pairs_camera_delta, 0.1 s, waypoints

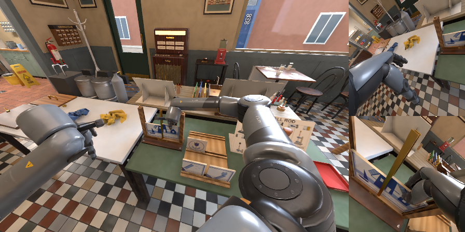R -24 76 809, -7 77 64, 12 -63 77, 2, tips 16 36 123, 24 55 125, 6 54 125, -13 51 121. L -321 112 454, 0 79 61, 53 52 -67, 96, tips 17 13 122, 29 -106 123, 6 -107 125, -18 -107 121. Base. Head -32 38. Camera 726, 0 -79 -61

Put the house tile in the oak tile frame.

R: position x=+0 y=+9 z=+7 rotation rx=+0.6 ry=+0.1 rz=+0.2 grip=-2 thumb thumb_x=+5 thumb_y=+35 thumb_z=-18 index index_x=-2 index_y=-21 index_z=-10 middle middle_x=+0 middle_y=-10 middle_z=-5 ring ring_x=+1 ring_y=-6 ring_z=-3 | L: position x=-1 y=+1 z=-1 | base forward=+0 left=+0 turn_left=+0.0 | head pan=+0.1 tilt=+0.0
